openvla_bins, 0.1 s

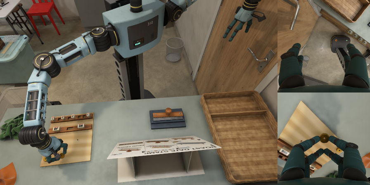R -388 293 775, 5 60 80, -63 64 -44, 20, tips 19 -16 131, 19 20 131, -19 7 127, -19 -7 127. L 528 -322 861, 4 60 80, -84 46 -30, 112, tips 19 66 131, 19 -66 131, -19 -66 131, -19 66 131. Base. Camera 863, -5 -60 -80

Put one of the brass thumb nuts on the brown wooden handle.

140 118 124 128 118 117 11 128 128 128 128 128 128 128 128 128 128 128 128 128 128 128 128 128 128 255 128 128 128 128 128 128 128 128 128 128 128 128 128 128 128
